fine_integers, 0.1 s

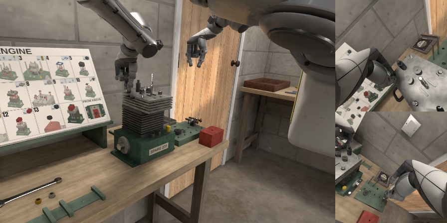R 592 -247 352, 0 0 -100, 100 0 0, 12, tips 15 31 134, 17 70 135, 7 47 80, -11 43 71. L 697 16 256, 0 1 -100, -95 30 1, 0, tips 17 -38 133, 18 -61 135, 6 -47 74, -11 -45 65. Base. Camera 42 512 422, 64 -71 -29, -73 -68 6
59186,-24718,35206,22248,22169,81,1199,1529,3073,13416,1653,7039,13545,667,4746,8033,-1054,4325,7096,69677,1589,25587,-18515,25302,171,0,1665,-3845,13306,1754,-6126,13499,648,-4736,7358,-1125,-4464,6468,0,0,0

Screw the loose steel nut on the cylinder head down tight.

59175,-24779,35196,22247,22160,69,1216,1533,3021,13436,1661,7025,13524,662,4746,8043,-1057,4336,7079,69680,1609,25673,-18432,25494,-10,0,1701,-4551,13098,1893,-5099,13146,648,-4736,7056,-1124,-4558,6169,-6,17,7
